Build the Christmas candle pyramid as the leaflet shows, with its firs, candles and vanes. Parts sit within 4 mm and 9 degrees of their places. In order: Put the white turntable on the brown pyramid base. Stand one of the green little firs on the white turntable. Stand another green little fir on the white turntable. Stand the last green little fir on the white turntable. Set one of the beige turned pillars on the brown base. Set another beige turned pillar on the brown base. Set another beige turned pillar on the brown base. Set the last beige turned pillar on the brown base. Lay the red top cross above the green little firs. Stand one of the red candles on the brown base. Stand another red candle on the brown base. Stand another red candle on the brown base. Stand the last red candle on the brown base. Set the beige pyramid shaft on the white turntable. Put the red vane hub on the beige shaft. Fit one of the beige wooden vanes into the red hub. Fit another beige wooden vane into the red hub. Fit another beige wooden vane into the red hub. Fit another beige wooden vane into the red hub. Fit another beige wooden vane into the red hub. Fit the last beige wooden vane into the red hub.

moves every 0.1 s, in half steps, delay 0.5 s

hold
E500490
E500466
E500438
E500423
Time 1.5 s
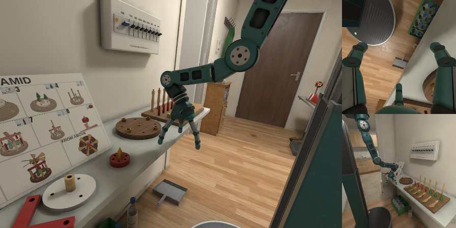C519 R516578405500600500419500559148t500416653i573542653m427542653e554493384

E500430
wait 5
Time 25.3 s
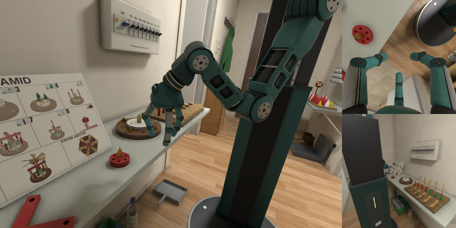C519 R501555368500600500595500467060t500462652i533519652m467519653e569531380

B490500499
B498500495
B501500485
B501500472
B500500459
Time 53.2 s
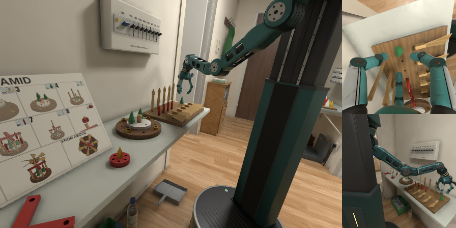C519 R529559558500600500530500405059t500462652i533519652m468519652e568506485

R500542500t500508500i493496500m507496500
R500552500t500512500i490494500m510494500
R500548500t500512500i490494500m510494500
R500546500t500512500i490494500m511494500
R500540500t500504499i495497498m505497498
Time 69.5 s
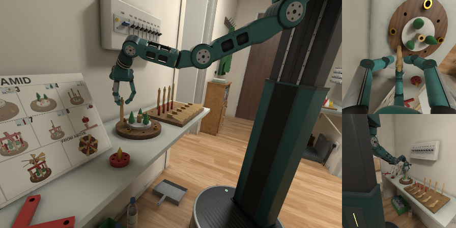C519 R449550431500600500574500433032t500476652i521512652m479512652e529496424

R541456573500508500500
R552472590502508500500
R556482597502510500500
R557490601500510500500
R555494601500510500500
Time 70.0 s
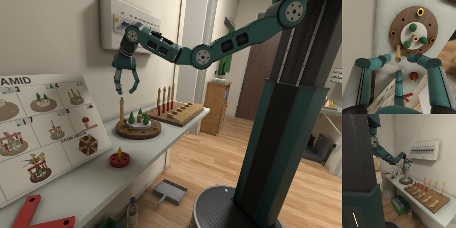C519 R452537435499600500574501433044t500470652i526515652m474515652e529496425

R557496601502510500500
R555494601502510502500
R555494601500510502500
R553496602500510500500
R551496602500510500500
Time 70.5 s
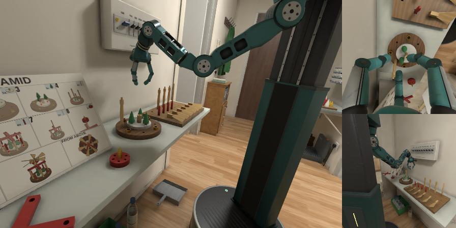C519 R464531456498600500568502427044t500470652i526515652m474515652e535505436

R547498603500510500500
R537504605500510498500
R526512601499510496500
R512526581499508496500
R501540557499504496500
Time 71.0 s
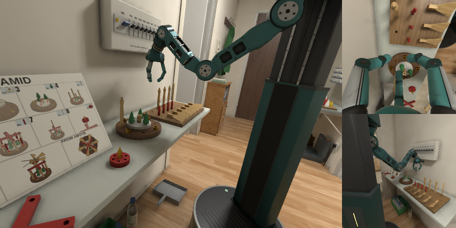C519 R480529486497600501561503421044t500470652i526515652m474515652e543510450

R496548531
R499546515502502500500
R500532502
hold
hold
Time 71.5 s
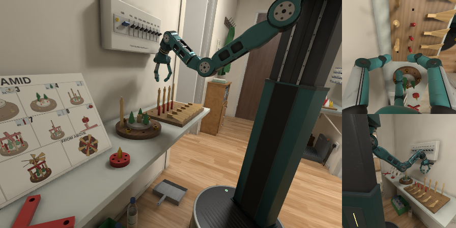C519 R487533510499600500554500416044t500470652i526515652m474515652e546507463

R498498500500500500500
hold
R500500500
R502504500t500502500i499499500m502499500
R500520500t500508500i494496500m507496500
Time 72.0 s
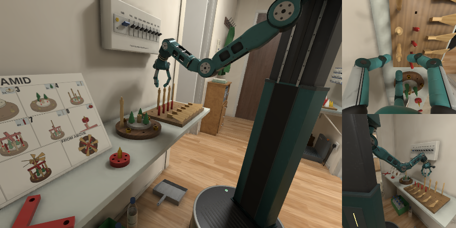C519 R487541513500600500554500416044t500470652i526515652m474515652e548507464

R500538498t500512500i491495500m510494500
R500546498t500512500i491495500m510494500
R500540498t500505500i490494500m509495500
R500524500t500505500i496498500m504497500
Ri496498500m504498500
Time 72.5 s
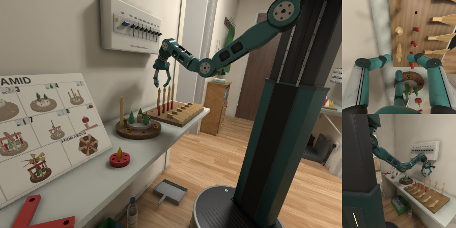C519 R487542513500600500554500416042t500471652i525515652m474515652e548507464

Rt500505498i495497497m506497497
Rt500511494i485491491m516491490
Rt500518489i477487484m523487483
Rt500515491i480488487m521488486
Rt500515491i479488486m521488486
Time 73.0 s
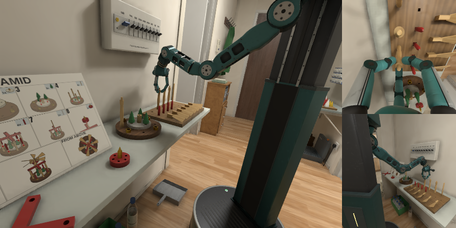C519 R487550513500600500554500416016t500484653i514508652m486508653e549510463

Rt500516491i477487485m523487485
Rt500518490i476486483m524486483
Rm525486482
hold
R500498500
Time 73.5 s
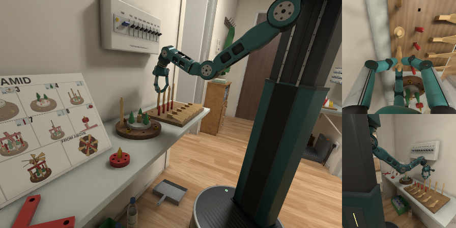C519 R487551513500600500554500416012t500487651i513507651m488507651e549510463

R500482500
R500464498
R501446494
R499434486
R499430464500500502500
R496438440501502504500m525487483
R488454417501504504500
R478466400502504502500
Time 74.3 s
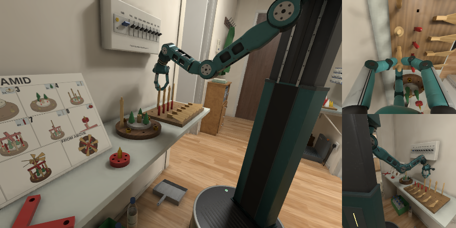C519 R487546513500600500553500416011t500487651i513507651m488507651e549509463

R467476394
R461482396500502500500
R456486399498504500500i476487483m525487483
R452490399498504500500i476487483m525487483
R447498405500504498500i476487483m525487483
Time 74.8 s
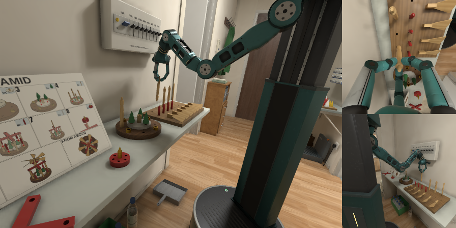C519 R485531499497600501552503415011t500487651i513507651m488507651e546509459

R442506412i476487483m525487483
R441522430497502496500i476487483m525487483
R448540453495502497500i476487483m525487483
R464558474i475487483m525487483
R478568490498502498500i475487483m525488483
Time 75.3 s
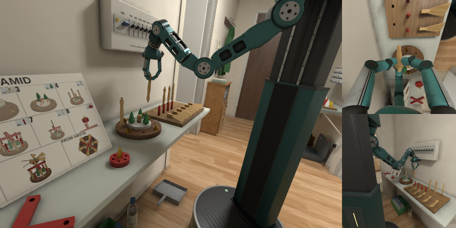C519 R474527472496600502550503413011t500487651i513507651m488507651e539507444

R491560498i475487483m525488483
R498542498i475487483m525488483
R500524500i475487483m525488483
Ri475487483m525488483
Ri475487483m525488483
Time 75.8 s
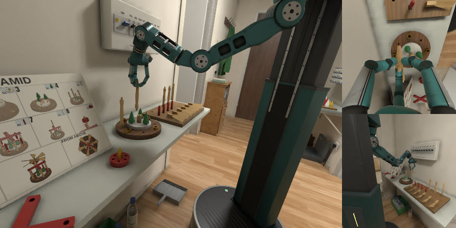C519 R461536458500600500548500412011t500487651i512507651m488507651e532500436

Ri475487483m525488483
R502502500i475487483m525488483
R500512502i475488483m525488483
R500522502i475488483m525488483
R500522502i475488483m525488483
R500516500i475488483m525488483
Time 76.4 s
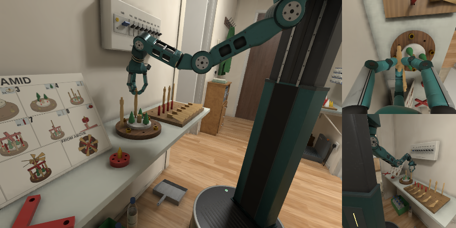C519 R460544458500600499547500412011t500487651i512507651m488507651e533501436

R500508500i475488483m526488483
Ri475488483m526488483
R500500500i475488483m526488483
Ri475488483m526488483
Rt500513493i481491488m520491488
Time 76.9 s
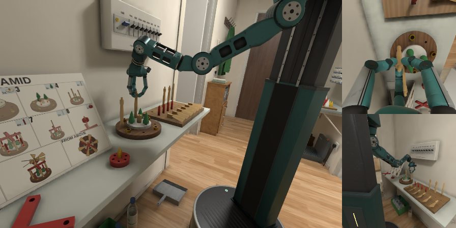C519 R460548458500600499548500412011t500487651i512507651m488507651e533502436

R500506500t500505498i493497497m507497497
R500510500t500499500i501500500m499500500
R500510500t500499500
Rt500498500i501501500m499501500
Rt500498500i502501500m499501500
Rt500494500i505503500m495503500
Rt500488500i511506500m489506500
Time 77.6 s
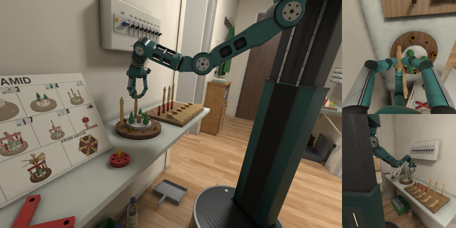C519 R460550458500600499547500412013t500486651i513508651m487507652e533503436

R500496500t500488501i510506501
R502478500m492505501
R502456502
R508436509
R516428519502500502500t500499500
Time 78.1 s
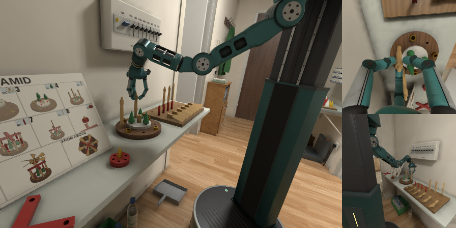C519 R460551458500600499547500412022t500481652i517510651m484509652e534503436

R532436537
R545450554500500502500
R555466573500500502500
R559476584500500502500
R561484590
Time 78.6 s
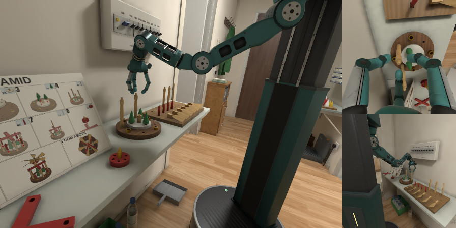C519 R461541459499600500547500412043t500470653i526515652m474515653e533502436

R557488591502502502500
R555490593
R553490593
R551490594500500500500
R549492594
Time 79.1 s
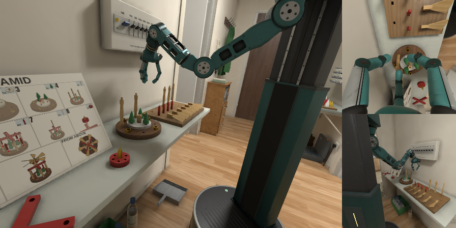C519 R474530476497600501548502412043t500470652i526515652m474515653e538506444

R546494599
R540498598
R526510591500500498500
R512524581499500496500
R500540561499502496500
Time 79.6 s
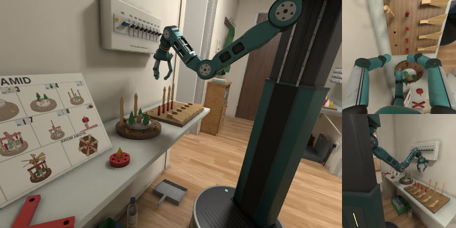C519 R488527501496600502547503412043t500470652i526515652m474515653e545509457

R494552542499502496500
R492554522
R496546509
R498528500
hold
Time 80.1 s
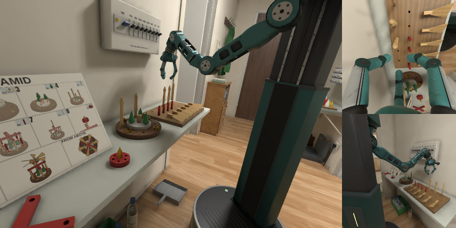C519 R496529523498600501547502412043t500470652i526515652m474515653e550505470

R500502498500500500500
hold
hold
R500518500t500503500i498499500m503498500
R500538500t500508500i493496500m508495500
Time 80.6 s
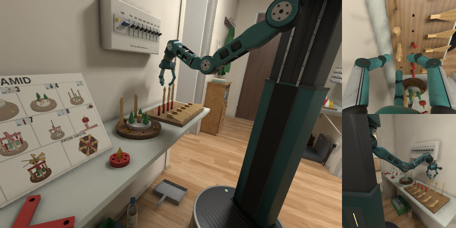C519 R495541529499600500546500411043t500470652i526515652m474515653e551504472

R500548498t500512500i490494500m511494500
R500542498t500512500i490494500m511493500
R500526498t500503499i496498499m505497498
Rt500512495i485491492m516491491
Rt500504500i496498500m503498500
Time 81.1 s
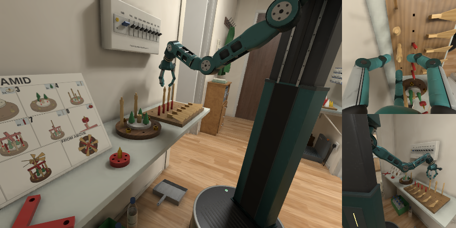C519 R495544529500600500546500411041t500471652i525514652m475514653e551505472

Rt500507497i491495496m509495496
Rt500517491i479488486m521488486
Rt500524484i470483475m530483475
Rt500521487i473485480m526485480
Ri475485481m525486481
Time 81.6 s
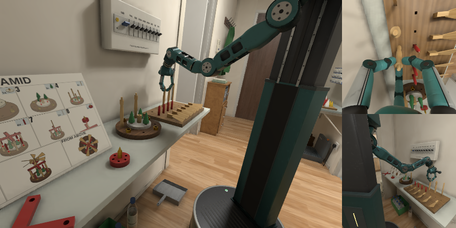C519 R495551528500600500546500411015t500483651i514508651m488507651e552507471

Ri474485481
Rt500522487i473484480m526485480
Ri473484479
R500496500
R500482500
R500464498
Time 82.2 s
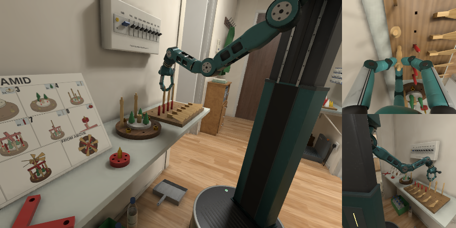C519 R495551528500600500546500411011t500486651i513507651m490506650e552507471

R500448492
R498440478
R495440452500496500500
R489446425502494500500
R485458403502492500500
R483468391500492498500
R482478387498492498500
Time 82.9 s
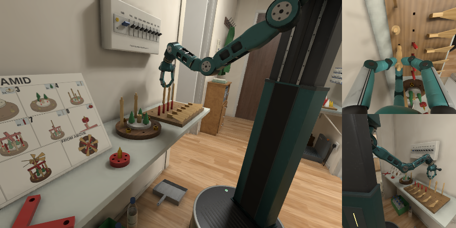C519 R495542527499600500546500411011t500486651i512507651m490506650e551506471

R482482389500492498500
R483488393500492498500
R484488397500492498500
R486490397498492498500
R485492395498492500500
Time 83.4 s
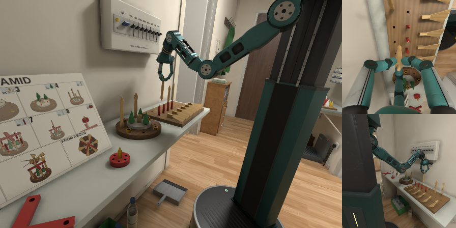C519 R491531505499600501551502414011t500486651i512507651m490506650e548509462

R485494391500492500500
R484494389500492498500
R484494387500492498500
R484496387500494498500
R485498391500496498500
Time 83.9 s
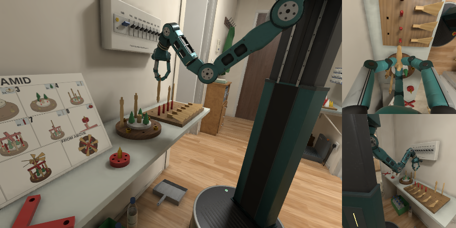C519 R487527478499600501557501418011t500486651i512507651m490506650e545513448

R486500397498498498500
R485504411498502500500
R485510425498504500500
R484524430498508500500
R483538434498512500500
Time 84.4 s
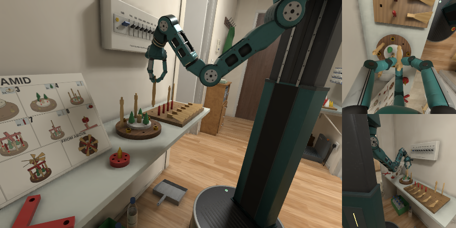C519 R482526448500600502562502422011t500486651i512507651m490506650e542513433

R486556448498512500500
R491568465498508500500
R497562482
R499546496
R500524500
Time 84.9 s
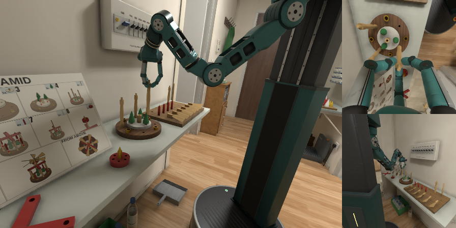C519 R478530427500600501559500420011t500486651i512507651m490506650e541511420

hold
hold
hold
R498510502
R498520502
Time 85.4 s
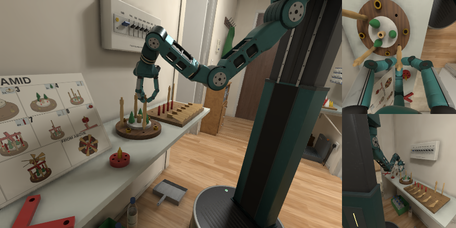C519 R477544420501600500555500417011t500486651i512507651m490506650e544514417

R498522502
R498516500
R500510500
hold
hold
hold
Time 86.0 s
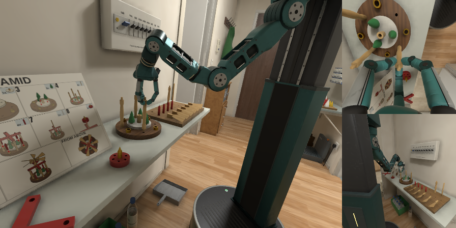C519 R476546420500600500555500417011t500486651i512507651m490506650e545515417

R500506500t500511494i486491491m514492491
R500512500t500501500i499500500m501500500
Rt500499500i501500500m499500500
Rt500499500i501501500m499501500
R500500500t500498499i501501499m499501499
Rt500498499i502501499m498501499
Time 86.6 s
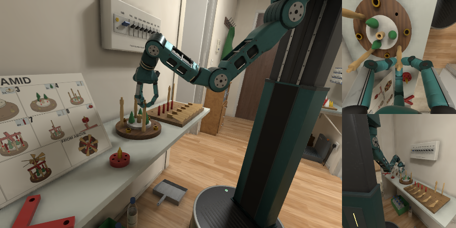C519 R476549421500600500555500417011t500486651i512507651m490506650e546516417

Rt500490500i508505500m490506500
R500496500t500488501i511506501m487507501
R500478502m489506502
R501460504i505503501
R503450514m497502501
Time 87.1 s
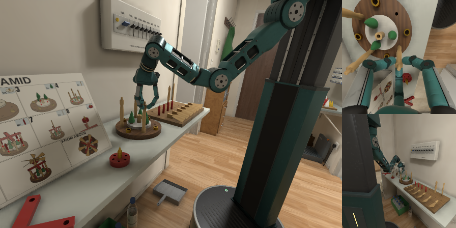C519 R476550421500600500555500417017t500482651i515509651m487507651e546516417

R505450527500502500500
R510456549500504500500
R516464570500504500500
R520476590500504500500
R522484604500504500500
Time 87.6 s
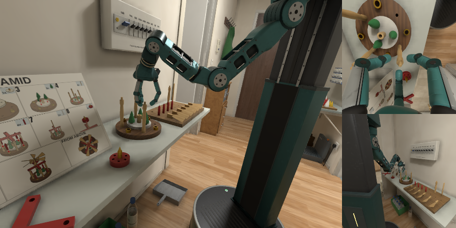C519 R476545421500600500555500417042t500470652i525515652m475514652e545515417

R523488608502506500500
R524490609502506500500
R524494609
R524494610500504500500
R524494609500506500500
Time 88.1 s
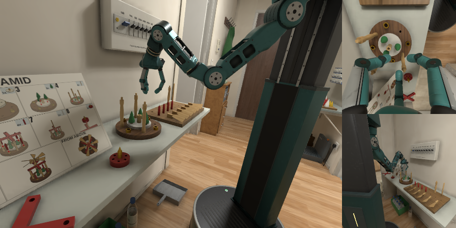C519 R480535438499600500553500415043t500470652i526515652m474515652e544515424

R524492610500506500500
R524494610502504500500
R524494610502504500500
R523494608500506500500
R523492608500506500500
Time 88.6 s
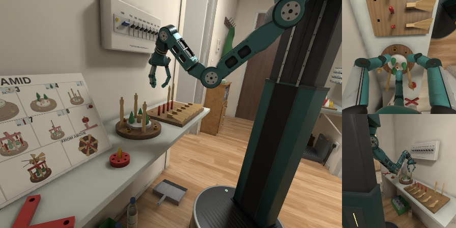C519 R486533467499600500549500413043t500470652i526515652m474515652e546516439

R523492608502506502500
R524492610502504502500
R524494610500504502500
R524496610500506500500
R523500608502506500500
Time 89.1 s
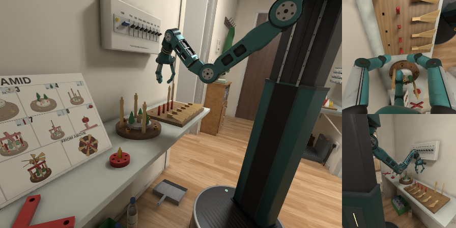C519 R493532495500600499545499411043t500470652i526515652m474515652e548513454

R521504606
R519522594502504502500
R515538578
R509548545
R502546520502502500500
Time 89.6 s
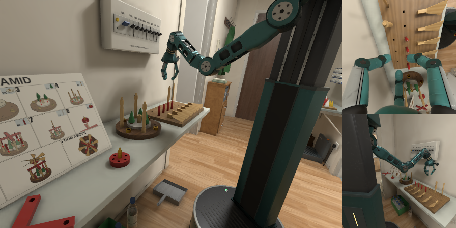C519 R498530521500600499541499409043t500470652i526515652m474515652e550506470

R499530504
hold
hold
hold
hold
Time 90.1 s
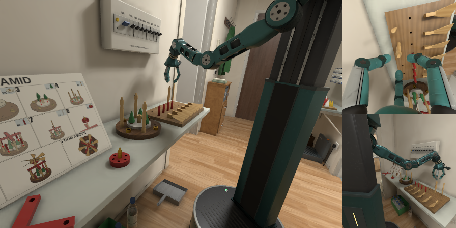C519 R503538544500600500538500408043t500470652i526515652m474515652e553498481

hold
R500500498
hold
R502500498
hold
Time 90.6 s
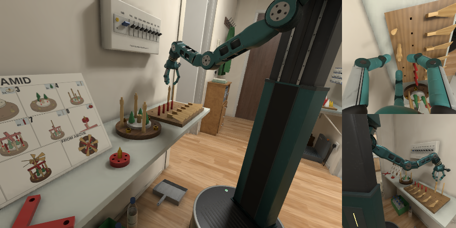C519 R503541544500600501538500407043t500470652i526515652m474515652e553499481

hold
R500520500t500502500i498499500m502499500
R500540500498500500500t500507500i493496500m507496500
R500550498t500511500i490494500m510494500
R500542500t500511500i490494500m510494500
R500524500t500508500
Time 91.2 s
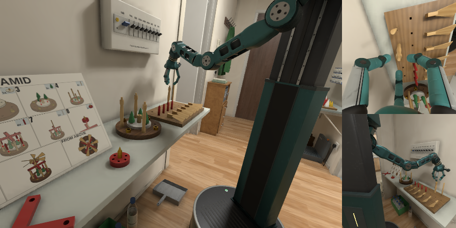C519 R503541544500600501538500407043t500470652i526515652m474515652e553499480

R500508500t500507497i491495495m510494495
Rt500501500i499499500m502499500
Rt500502500i497498499m503498499
Rt500512495i485491492m515491492
Rt500523487i472484480m528484480
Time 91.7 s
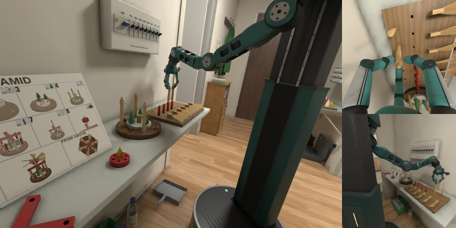C519 R503550544500600499538499407024t500480652i517510652m482510653e554501480

Rt500525484i470482475m530482475
Rt500522487i472484479m527484479
Rt500520488i474485481m525485481
Ri475485482
Rm524486482
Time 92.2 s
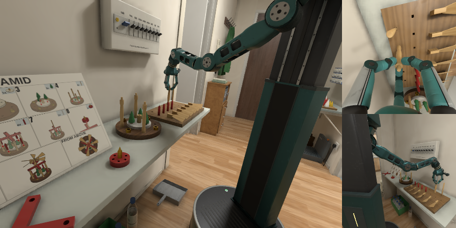C519 R503551544500600500538500407012t500485652i512507651m488507652e554501480

R500496500i476486482
R500482500t500519489m524486483
R500466500
R499450494
R497440484500498500500
R494436460500494500500
R490440437500492500500
R487454415500492500500
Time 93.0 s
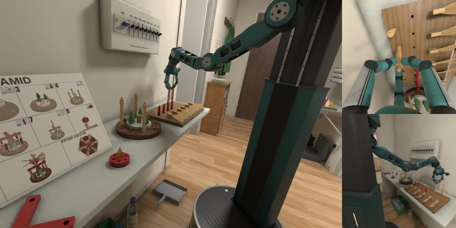C519 R503548544500600500538500407011t500486651i512507651m488507651e554501480

R485468401500490498500
R483480393498488498500
R483484393498488498500
R483488393498488498500
R483490393498488498500
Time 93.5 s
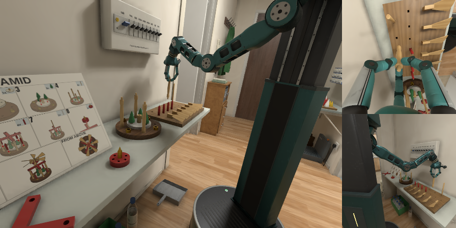C519 R502535536499600500541501409011t500486651i512507651m488507651e553502477

R484492397498488498500
R485492401498490500500
R484494399500490500500i477485483m523486483
R483496395500488498500
R483498393498488498500
